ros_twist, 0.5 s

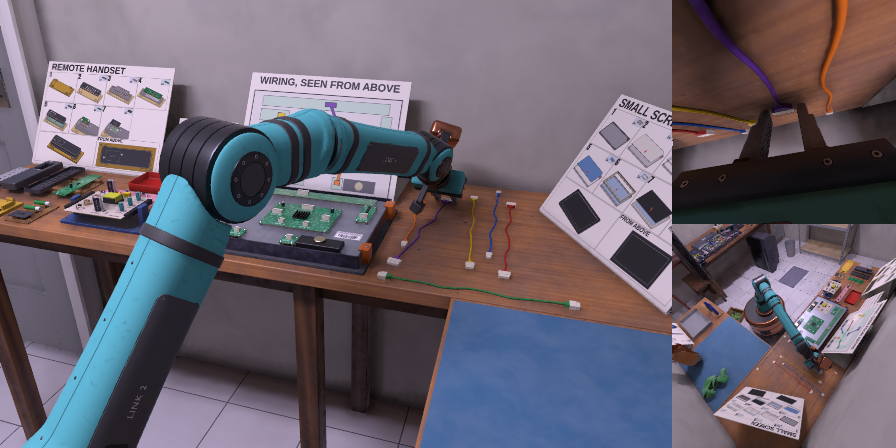R 1115 -202 818, 73 -3 -68, 4 100 0, 32. Base. Camera -105 -508 1347, 81 40 -44, 44 -90 -1

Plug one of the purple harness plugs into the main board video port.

twist: {linear: {x: 0.001, y: 0.000, z: 0.001}, angular: {x: 0.00, y: 0.00, z: 0.00}}
gripper: {position: 0.000}
cmd_vel: {linear: {x: 0.000, y: 0.000}, angular: {z: 0.000}}
